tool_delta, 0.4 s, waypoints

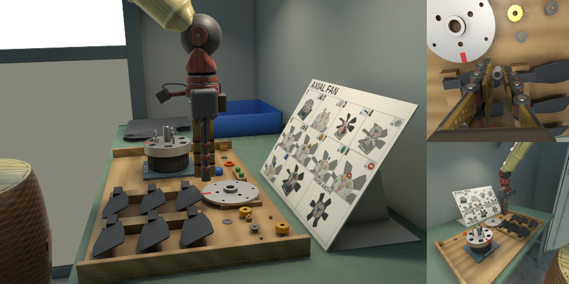R -25 276 742, 0 100 0, 11 0 -99, 13. Base. Camera 387, -1 28 96, 100 3 0

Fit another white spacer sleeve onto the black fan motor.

R469354459500499484498 B500500500
